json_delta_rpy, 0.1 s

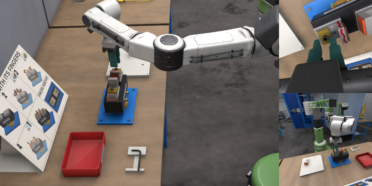R 795 -358 179, 0 0 -100, 62 79 0, 19. Base. Camera 1137 988 1117, -24 -74 -62, -93 36 -8

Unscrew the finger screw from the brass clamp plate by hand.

{"arm": {"position": {"x": 1.0, "y": -0.4, "z": -1.7}}}
